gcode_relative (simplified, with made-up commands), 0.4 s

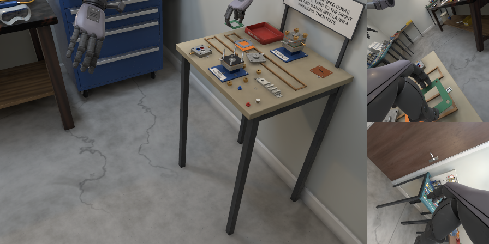R 339 -368 291, -13 -48 -87, 90 -42 10, 96, tips 15 -12 123, 26 105 124, 5 106 125, -16 106 122, -40 102 103. L 196 485 80, 0 -1 -100, 20 98 -1, 53, tips 13 -12 124, 23 -78 125, 5 -80 125, -12 -42 56, -28 -39 51. Base. Camera 1108 -761 797, -52 53 -66, 70 72 3

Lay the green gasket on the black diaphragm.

T2 G91 G1 X34.5 Y-44.6 Z46.9 A-0.1 B0.0 C15.4 S38.1
